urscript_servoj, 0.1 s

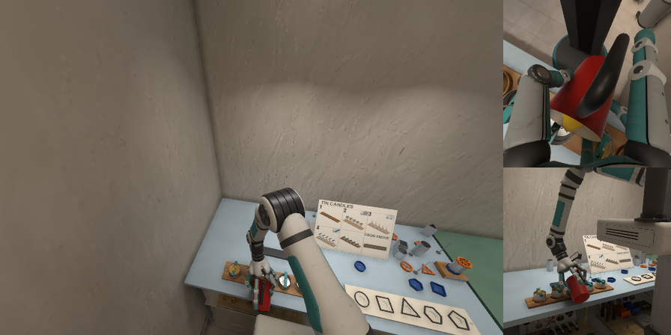R joints -34 60 102 7 53 -38, 330 212 921, -53 -24 -81, 27 86 -44, 76, tips 0 -46 146, 99 -33 140, 25 38 146, -27 39 146, -89 -29 145. Torso joints 893. Base. Camera 29 207 1854, 79 15 -59, 19 -98 0
servoj([-0.5919, 1.0538, 1.7814, 0.1200, 0.9268, -0.6684])
rq_move(132)
set_thumb([0.000, -0.046, 0.146])
set_index([0.099, -0.033, 0.140])
set_middle([0.025, 0.038, 0.146])
set_ring([-0.027, 0.039, 0.146])
set_little([-0.089, -0.029, 0.145])
set_torso([0.893])
set_base([0.000, 0.000, 0.0000])

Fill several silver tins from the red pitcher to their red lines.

servoj([-0.5868, 1.0596, 1.7683, 0.1256, 0.9493, -0.6798])
rq_move(155)
set_thumb([0.000, -0.020, 0.137])
set_index([0.100, -0.033, 0.140])
set_middle([0.012, 0.019, 0.139])
set_ring([-0.014, 0.018, 0.139])
set_little([-0.089, -0.029, 0.146])
